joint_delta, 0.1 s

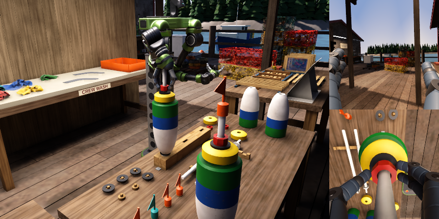R joints 55 71 57 33 -102 137, 533 -758 426, -1 0 -100, -100 -6 1, 42, tips 0 -30 145, 12 28 147, -12 30 147. L joints 0 -42 135 -102 -74 160, 178 439 312, -39 84 38, 88 46 -12, 126, tips 0 75 145, 12 -74 147, -12 -74 147. Torso joints 518. Base. Camera 1255 -1664 726, -59 73 -34, 78 62 -1

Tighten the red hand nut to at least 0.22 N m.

R510580323601410224502t500501500i500499500m500498500 L501500500500501500500 B500500500
